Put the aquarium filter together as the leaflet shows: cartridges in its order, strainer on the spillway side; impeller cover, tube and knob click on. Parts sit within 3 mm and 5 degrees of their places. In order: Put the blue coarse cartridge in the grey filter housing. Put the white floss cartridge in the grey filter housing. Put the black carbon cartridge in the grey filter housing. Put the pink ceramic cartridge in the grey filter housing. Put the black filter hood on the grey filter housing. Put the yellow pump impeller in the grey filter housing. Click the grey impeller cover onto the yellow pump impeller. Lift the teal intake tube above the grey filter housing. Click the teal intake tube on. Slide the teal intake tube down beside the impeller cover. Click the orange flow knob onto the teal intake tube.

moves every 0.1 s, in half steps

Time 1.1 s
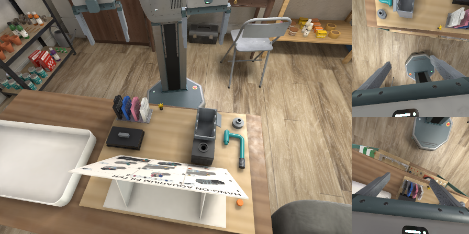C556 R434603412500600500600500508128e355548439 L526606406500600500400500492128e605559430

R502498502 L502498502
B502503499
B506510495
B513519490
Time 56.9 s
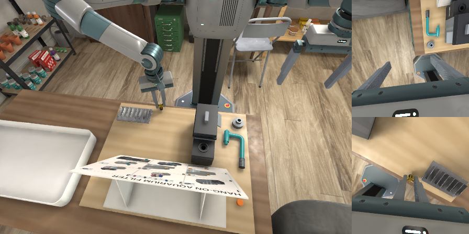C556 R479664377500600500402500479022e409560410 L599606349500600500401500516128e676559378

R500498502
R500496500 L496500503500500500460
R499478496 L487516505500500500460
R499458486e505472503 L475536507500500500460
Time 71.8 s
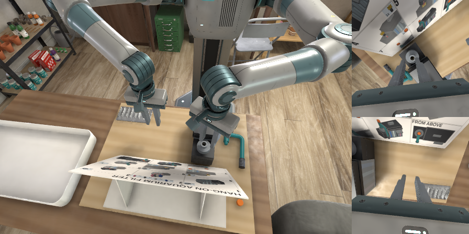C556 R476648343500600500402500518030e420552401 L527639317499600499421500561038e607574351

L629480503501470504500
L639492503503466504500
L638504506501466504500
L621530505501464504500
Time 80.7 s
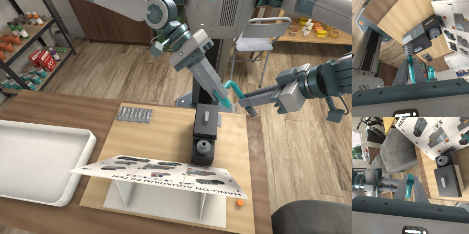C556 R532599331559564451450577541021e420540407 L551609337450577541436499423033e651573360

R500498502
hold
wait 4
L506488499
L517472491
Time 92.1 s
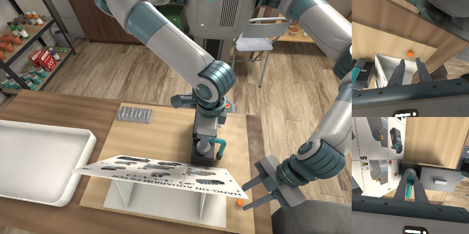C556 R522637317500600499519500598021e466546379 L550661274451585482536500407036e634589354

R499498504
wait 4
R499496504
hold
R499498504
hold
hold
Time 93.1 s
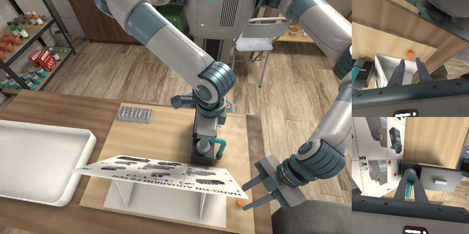C556 R522638317500600500519500598021e466547379 L550661274451585482536500407036e634589354

hold
hold
R499496504498500500513 L500514500
L500530498
R498496502 L500542500
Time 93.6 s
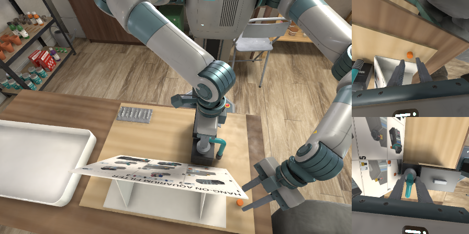C556 R522638318500600499519501598034e466547379 L550664274451585482536500407036e633591354

L500542500498498500500
L500530502
R498494502
R499476504
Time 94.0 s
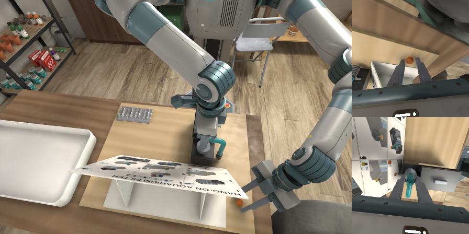C556 R522637317500600499519501598034e466546379 L550669273451585481537500407036e633594355

R497452505 L499498504500500500464
R483432507
R461428510
R425448515
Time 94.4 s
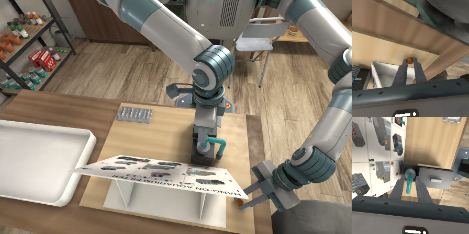C556 R519627318500600499519501598034e464542381 L550669274451585481537500407020e633594355

R396478520
R380500521
R380508523 L498494502
R400508519 L501474506
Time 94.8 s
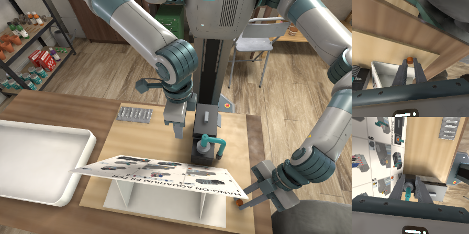C556 R500627321500600499519501598034e449540387 L550668274451585481537500407020e632594355

R424506517 L508450511500502498500
R455502511 L526426530500510498500
L542412551500516500500
L555402571500522500500e580448521
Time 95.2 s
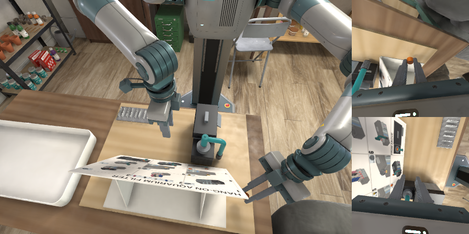C556 R492628322501600499519501598034e442541390 L554657278451585483532499405020e639588356

L555398583502526502500e580446525
L530396590502530500500e559448521
L498398594502532500500
L455408592502532500500
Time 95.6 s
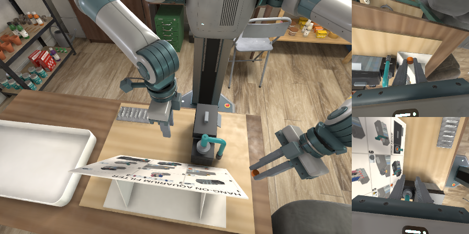C556 R493627322500600499519501598034e442540390 L558641292448585491516499401020e651579360

L423420586502532500500
L399430579502530500500
L388436575500528500500
L384438574500526500500
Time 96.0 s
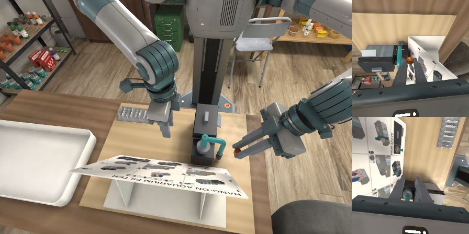C556 R492628322500600499519501598034e442540390 L542629305448585500500500400020e646574358

L386442573500526500500e418466477
L389444570500526500500
L398454565500524500500
L428482547
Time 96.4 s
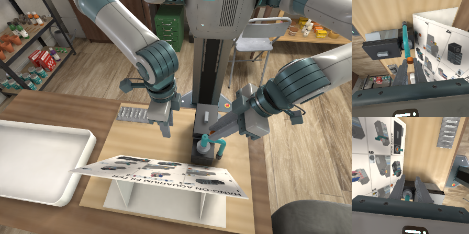C556 R492628322500600499519501598034e442541390 L524621316449586507486500401020e634568355

L459514528500510500500
L484524513500504502500
hold
hold
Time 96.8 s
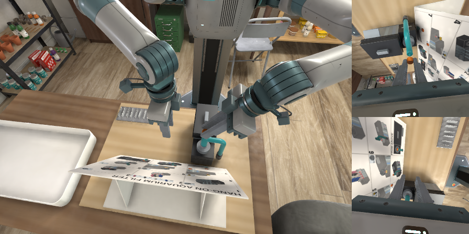C556 R493628322500600499519501598034e442541390 L521624318448585509483500401020e630569354

hold
hold
hold
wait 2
R502500502 L502498500
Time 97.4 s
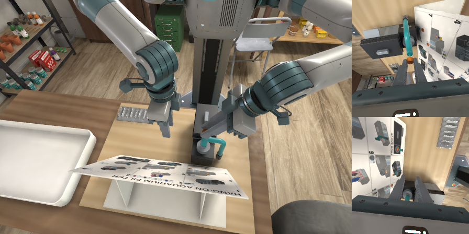C556 R492628322500600499519501598034e442541390 L521624318448585509483500401020e630570354

hold
hold
hold
L500504502
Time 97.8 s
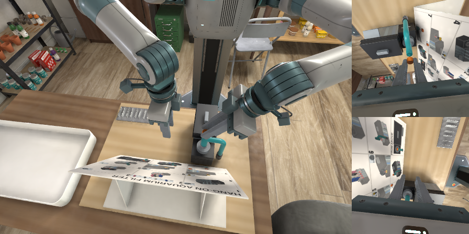C556 R493628322500600499519501598034e442541390 L521624317448585509483500401020e630570354

R500498502 L502510502500502498500
L502516502
L502520502
L501516504
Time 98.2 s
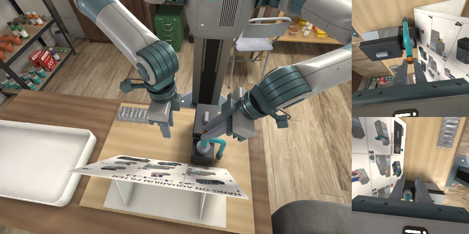C556 R493628322500600499519501598034e442541390 L521627317449586509482500402020e630571354

hold
hold
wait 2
L500502502
L500506502
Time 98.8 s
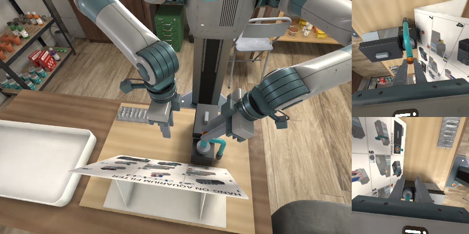C556 R493628322500600499519501598034e442541390 L521628317449586509482500402020e630571354

L498514502500500498500
L496518503499500496500
L496520503
hold
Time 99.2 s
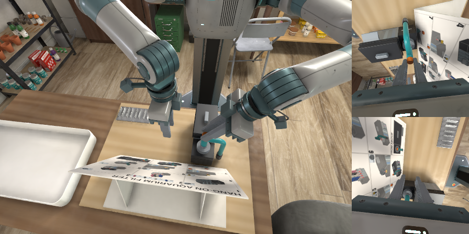C556 R493627322500600499519501598034e442541390 L521628317450586509482499402020e629572353

hold
hold
hold
L499510504
L500504502500500498500
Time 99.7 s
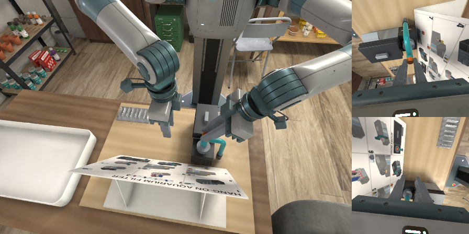C556 R493628322500600499519501598034e442541390 L521629317450586509482500402020e629572353

L500500502500500500500
L500498502
L500496502
hold
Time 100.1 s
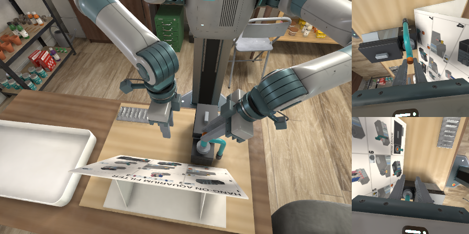C556 R493628322500600499519501598034e442541390 L521629317450586509482500402020e629572354

L500494502
hold
hold
L501496504
L501498504500500500510
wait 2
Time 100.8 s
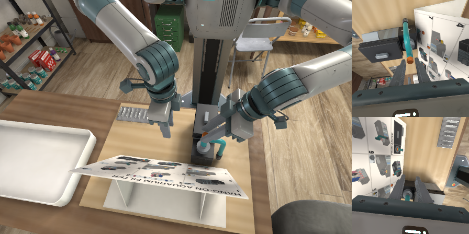C556 R493628322500600499519501598034e442541390 L521628317450586509482500402030e629572354

R500500502 L500500502
L500498502
L500482502
L501462504
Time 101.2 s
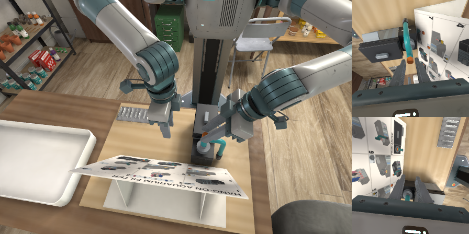C556 R493628322500600499519501598034e442541390 L521628317450586509482500402030e629571354

L502436508
L501418516
L503412528
L505418538e510452510
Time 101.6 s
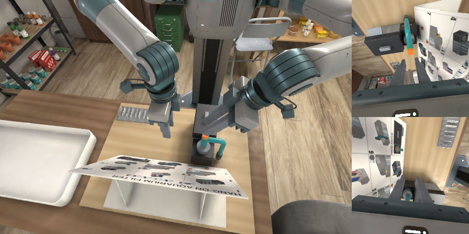C556 R493628322500600499519501598034e442541390 L521617319450586509482500402030e630565354

L508434539
L506448533
L505468524
hold
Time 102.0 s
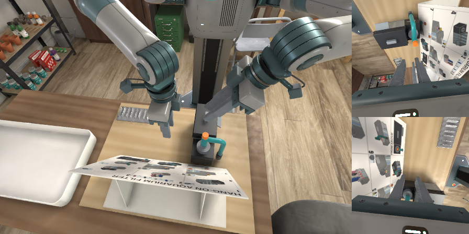C556 R493628322500600499519501598034e442541390 L522607324450586509482500402030e632559356

hold
hold
hold
hold
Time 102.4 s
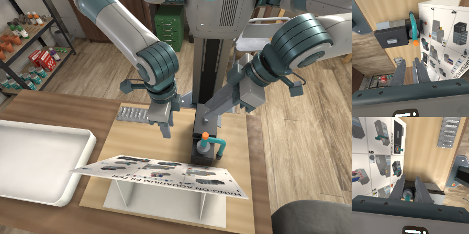C556 R493628322500600499519501598034e442541390 L522607325450586509482500402030e632559356

hold
hold
hold
hold
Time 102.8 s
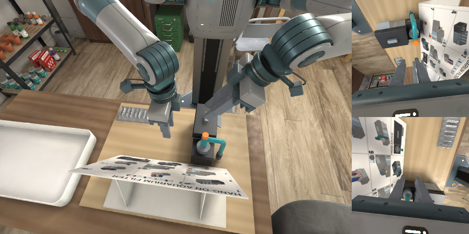C556 R493628322500600499519501598034e442541390 L522607325450586509482500402030e632559356

done
